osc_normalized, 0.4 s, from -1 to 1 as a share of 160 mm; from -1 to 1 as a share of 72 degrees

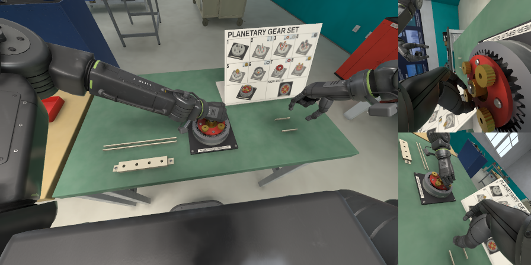R 352 -341 182, 1 0 -100, 82 58 1, 25, tips 12 13 105, 12 66 106, 5 36 62, -9 33 55, -18 33 50. L 457 -122 79, 65 -28 -71, 39 92 0, 18, tips 13 -18 104, 12 -61 105, 5 -36 61, -8 -34 53, -18 -33 48. Base. Head -7 57. Camera 122 -10 481, 54 -6 -84, -12 -99 0

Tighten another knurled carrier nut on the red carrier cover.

[0.000, 0.000, 0.000, 0.000, 0.000, 0.000, 0.38, 0.000, 0.000, 0.000, 0.000, 0.000, 0.000, 0.000, 0.000, 0.000, 0.000, 0.000, 0.000, 0.000, 0.000, 0.000, -0.005, -0.001, 0.002, 0.001, 0.001, 0.049, 0.55, 0.000, 0.000, 0.000, 0.000, 0.000, 0.000, 0.000, 0.000, 0.000, 0.000, 0.000, 0.010, 0.002, 0.006, 0.008, 0.000, 0.000, 0.000, 0.000, 0.000]
